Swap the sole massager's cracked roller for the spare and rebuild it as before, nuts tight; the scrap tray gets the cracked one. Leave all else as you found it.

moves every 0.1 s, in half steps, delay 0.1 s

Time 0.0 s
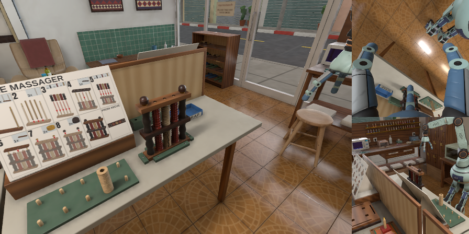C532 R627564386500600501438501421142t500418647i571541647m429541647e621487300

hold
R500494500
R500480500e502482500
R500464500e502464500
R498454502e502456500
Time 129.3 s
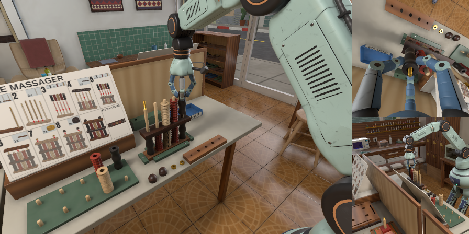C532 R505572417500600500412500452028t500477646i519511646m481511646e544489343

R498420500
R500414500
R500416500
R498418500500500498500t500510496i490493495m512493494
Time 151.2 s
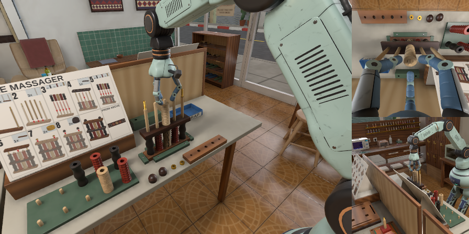C532 R488572404500600500401500489040t500472646i525514647m476514647e539488337

R500534500
R500524500
R500512500
hold
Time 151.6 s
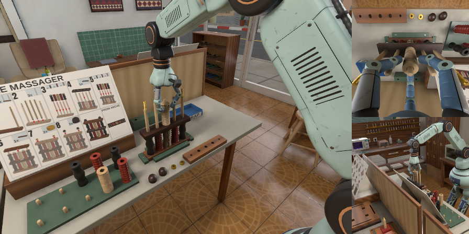C532 R488578404500600500401500489040t500472646i525514647m476514647e538489339

hold
R500500500t500504500i496498500m505497500
R500502500
Rt500504500i496498500m505497500
R500500500500500498500t500504500i496497500m504498499
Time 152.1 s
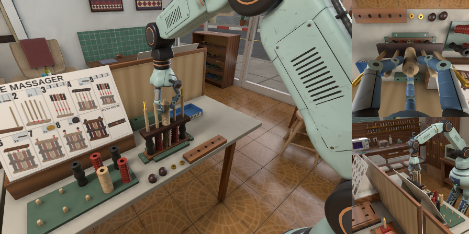C532 R488579404500600500401500489032t500476646i521512647m480512647e538490339

R500500500t500501500i499499500m502499499
Rt500504498i494496497m507496496
Rt500509496i487493494m513492494
Rt500513495i484491492m516490492
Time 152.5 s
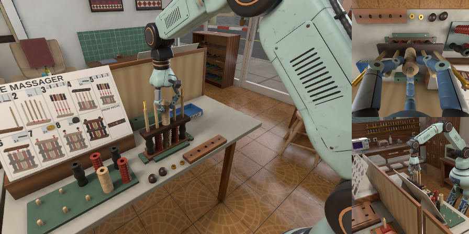C532 R488579404501600500401501489029t500477646i520511646m481511646e538490339

Rt500512495
Rm515492492
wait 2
R500488500
R500474500
R500452500
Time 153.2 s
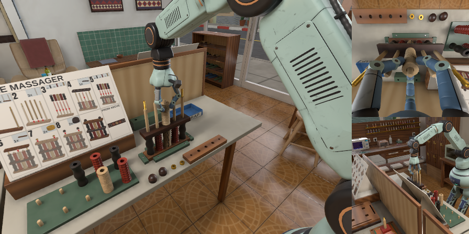C532 R488577404501600500401501489027t500478646i519511646m482510646e538489338

R500434500
R500416500
R500406500
R500404500
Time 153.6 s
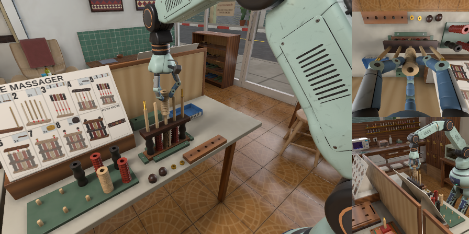C532 R488564404500600500401500489027t500478646i519511646m482510646e539487336

R498406498
R493424491
R484444476
R471472452m514491493
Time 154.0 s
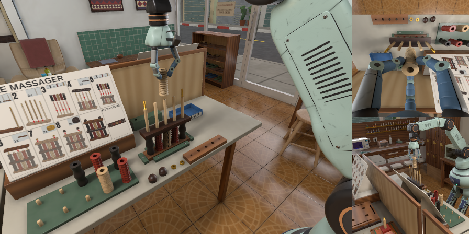C532 R487543403500600500401500489027t500478646i519511646m482510646e540485334

R457496428
R448516413
R444530407
R442538408
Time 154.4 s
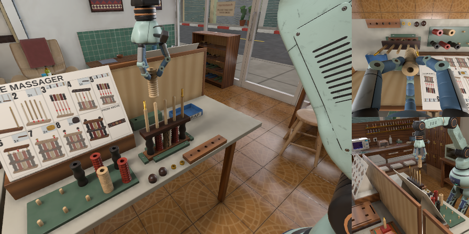C532 R479543389501600500401501489027t500478646i519511646m482510646e539482328

R438542410
R435544415
R431544419
R426544422
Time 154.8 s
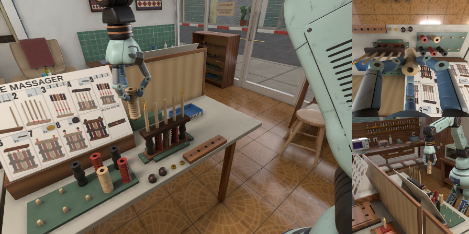C532 R465551370501600501401501489027t500478646i519511646m482510646e536481321

R420544427
R415546432
R414550436
R419558443
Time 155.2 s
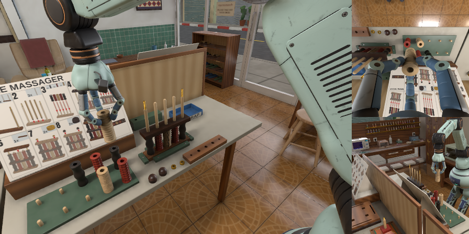C532 R448561354501600500401501489027t500478646i519511646m482510646e525486318

R426568450500500502500
R437584459
R451598467
R469604480
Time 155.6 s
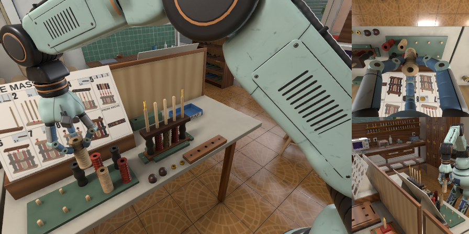C532 R432576342501600500401501489027t500478646i519511646m482510646e512496316

R484600490
R495582497
R500554500
R502528502
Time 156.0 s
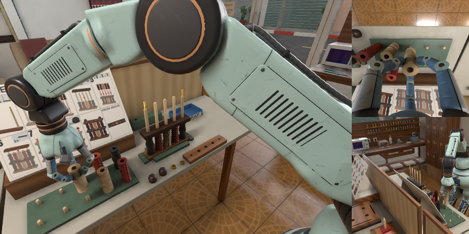C532 R427597339501600500401501489027t500478646i519511646m482510646e505505317

hold
R500500500
hold
hold
hold
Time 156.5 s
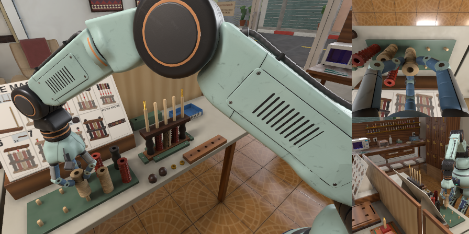C532 R427601339500600500401500489027t500478646i519511646m482510646e504506317

R500502500
R500506498
R502510498498500498500
R502512498
R500512500
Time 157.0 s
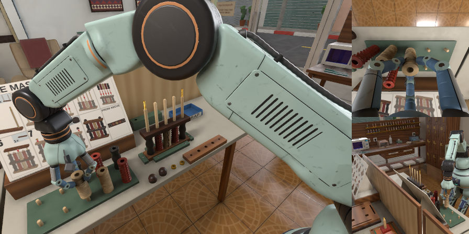C532 R427603339501600499401501489027t500478646i519511646m482510646e503507317

R500510500
R500510500t500512495i485492492m513492494
R500510500
R500512500
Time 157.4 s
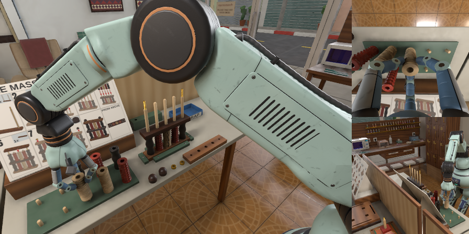C532 R427605339501600499401501489027t500478646i519511646m482510646e503507317

R502512500
R502512500
R500510500
R500510500t500507497i492495496m508495496
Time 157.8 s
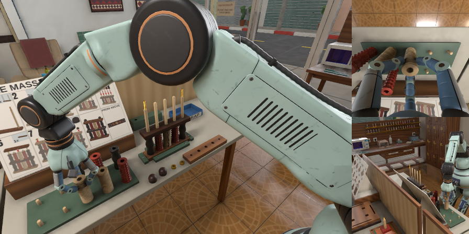C532 R427607339501600499401501489027t500478646i518511646m481510646e502508318

Rt500501500i499499500m501500500
R500502500t500498500i502501500m498501500
Rt500496500i503502500m497502500
Rt500496500i503502500m497502500
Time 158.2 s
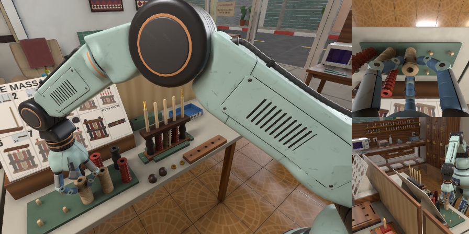C532 R427608339501600499401501489031t500476646i520512646m480511647e502509318

Ri502501500
Rt500499500
Ri501500500m498501500
Rm498501500
Rt500499500i502501500m498501500
Rm499501500
hold
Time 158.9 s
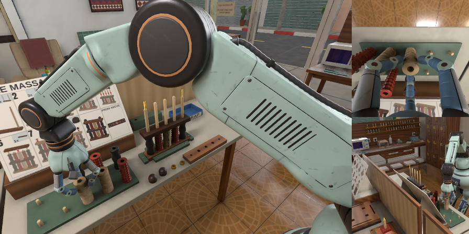C532 R427608339501600499401501489039t500472646i524514646m475513647e502509318

hold
R500484500
R500468500
R500460500
R502464502500502502500
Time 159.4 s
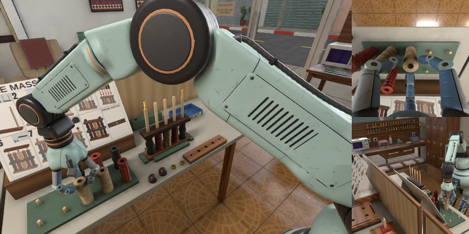C532 R427604339501600499401501489041t500472646i525515646m475514647e503507317

R514468510500510516500
R530472522503518532500
R545472532506524542500
R555474540509528545500
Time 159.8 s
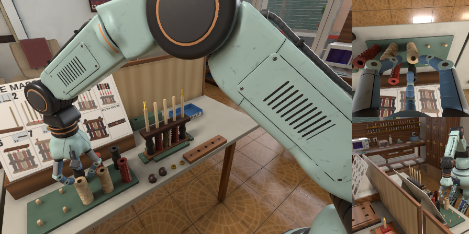C532 R430598341489599501401489496041t500472646i525515646m475514647e511498317

R559480546511530547500
R562486551513532545500
R572494560515534544500
R576500563517532544500
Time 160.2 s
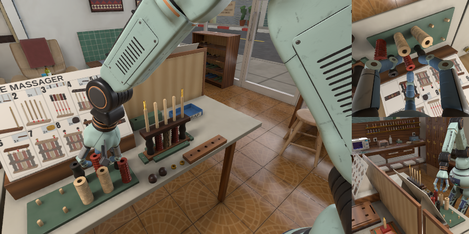C532 R443593353454587517414452517041t500472646i525515646m475514647e533481317

R581506565518532542500
R585510568518534542500
R589516568520536541500
R590518563522536541500
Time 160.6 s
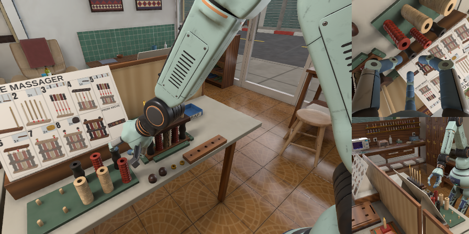C532 R461594368437566541440425527041t500472646i525515646m475514647e539479320

R590520557524534539500
R591522555526534539500
R584522550530532538500
R578520545534528539500
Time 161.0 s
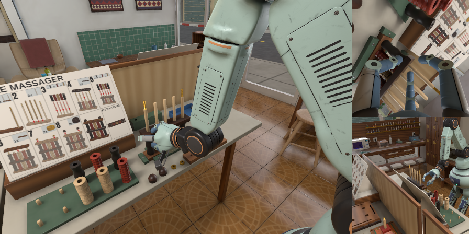C532 R480597380434537566471407524041t500472646i525515646m475514647e531491334

R562518533536522535500
R546516521533516531500
R521512519523510521500
R501508520514506510500
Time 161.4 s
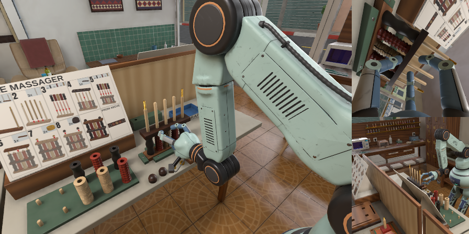C532 R492599387439508579495400506041t500472646i525515646m475514647e523508347

R496504513507502505500
R497502505
hold
hold
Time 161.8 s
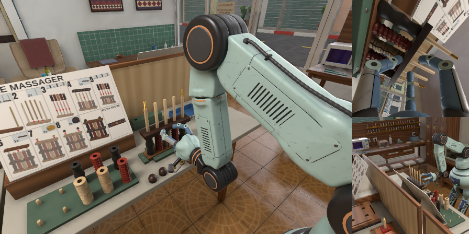C532 R492600389440500580500400500041t500472646i525515646m475514647e521514350

hold
R486502516500498500500
R476504532500496500500
R477502534
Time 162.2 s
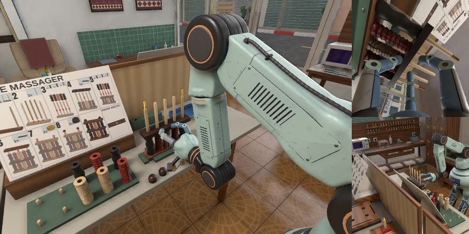C532 R490600393439500580500400500041t500472646i525515646m475514647e522514351

R482502527
R490500514
hold
hold
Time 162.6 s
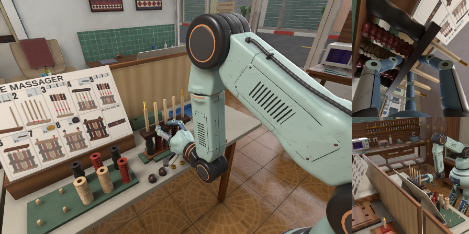C532 R487600396439500579500400500041t500472646i525515646m475514647e522514351

Rt500505501i496497501m506497500
R498500500t500511501i491494501m510495500
Rt500508500i493496500m507496500
Rt500506498i493496497m507496497
Rt500510495i488492493m513492493
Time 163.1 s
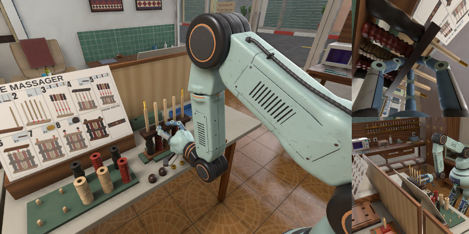C532 R487600396439500579500400500026t500479647i519511647m482511647e522514351

Rt500516492i483489490m519488489
Rt500517492
Rt500518491i491489494m509489494
Ri496489496m504488496
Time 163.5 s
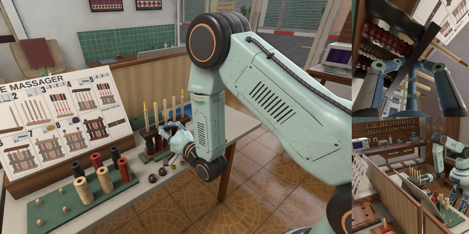C532 R487600396439500579500400500012t500480646i508509642m494509642e522514351

Ri497488497m503488496
Rt500517492m503487496
R500500500i498487496
R500494500m502486496
R500486500
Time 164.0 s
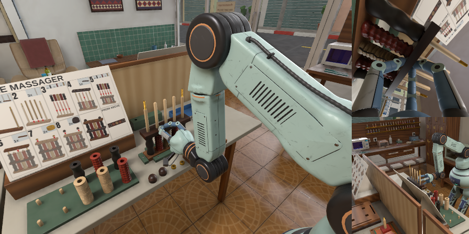C532 R487600396439500579500400500012t500480646i508508643m493508643e522513351

R500482500t500518491i499487496m501487496
R500480500
R500468500t500519490i501488497m500487496
R500456500
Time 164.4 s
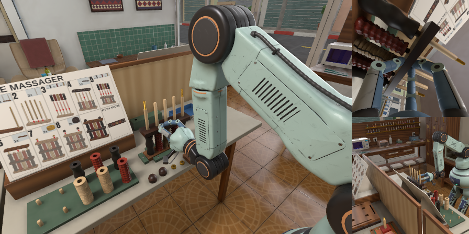C532 R487596396439501579500400501012t500478647i508507643m493507643e525508349

R500446500t500520490i502488497m499487496
R500442500
R500438500
R500440500
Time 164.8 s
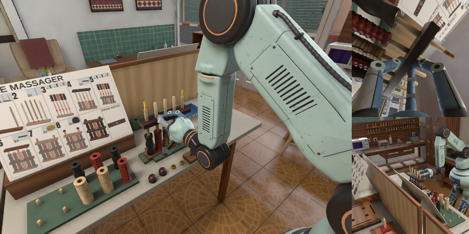C532 R487586396439501579500400501012t500478647i508507643m493506643e529499344

R500438500502500500500
R500438500
R498438500
R500440500t500521489i503488498m498487497
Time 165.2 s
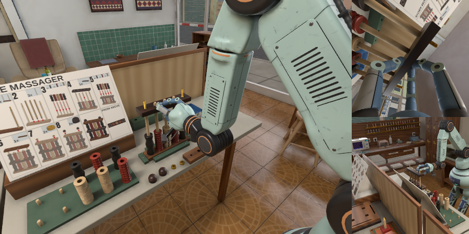C532 R487571396439500579500400500012t500478647i508507643m493506643e539485332

R500446500
R502452500498500498500
R511458490486498490500
R523464478473498480500
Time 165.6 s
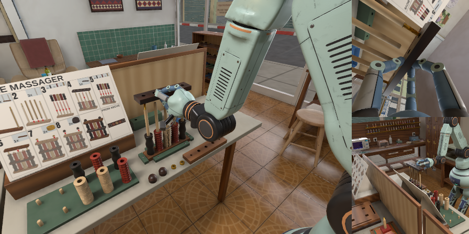C532 R487561396439501579499400501012t500478647i508507643m493506643e545479325

R535484466463498471500
R539508464456498466500
R534540471454498460500
R526564482453500458500
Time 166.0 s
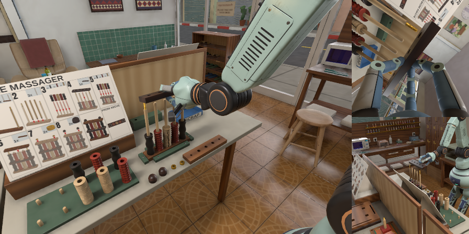C532 R494559390441532574480405525012t500478647i508507643m492506643e563468306

R514580496452500461500
R507590505452502461500
R501596510452502461500
R498598510450502463500
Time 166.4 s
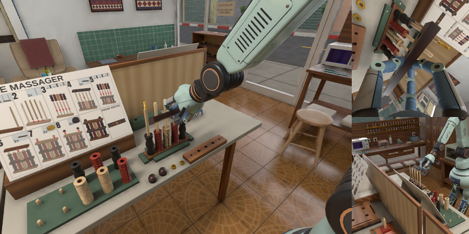C532 R498576388456570556456429555012t500478647i508507643m492506643e562468307

R498600514452502461500
R498600514452502461500
R496590513452504463500
R498582510454504466500
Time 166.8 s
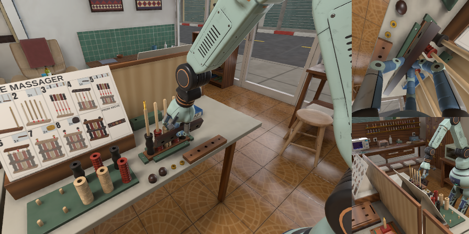C532 R498599390481595525442468575012t500478647i508507643m492506643e547478326

R499570506470502478500
R500554502487500492500
R500528498498500498500
R500508498
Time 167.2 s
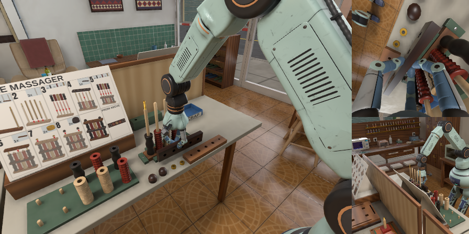C532 R498614391497600503440496580012t500478647i508507643m492506643e537491340

hold
R500500500500500500500
hold
hold
R500498500
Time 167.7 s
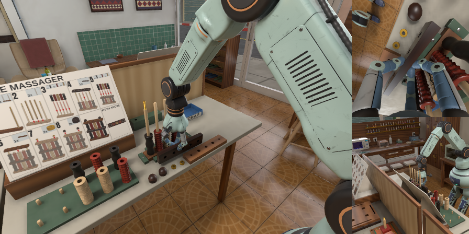C532 R498615391497600503440496580012t500478647i508507643m492506643e536492341

hold
R500500500500500498500
R498510502495498495500
R496520503491496493500
R498520502
R500516500498498498500t500517492i500495499m501494498
